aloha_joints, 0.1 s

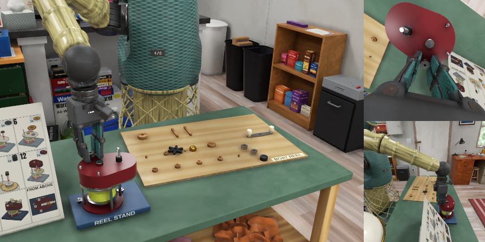R joints 121 17 36 74 -45 -64 -4, 911 -154 154, 0 0 -100, 57 -82 0, 24. Torso joints 552. Camera 1755 49 631, -91 3 -42, 3 100 2
[2.109, 0.303, 0.635, 1.283, -0.784, -1.120, -0.068, 0.21, 0.552]

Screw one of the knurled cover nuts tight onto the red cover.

[2.078, 0.339, 0.710, 1.283, -0.863, -1.156, -0.510, 0.21, 0.552]
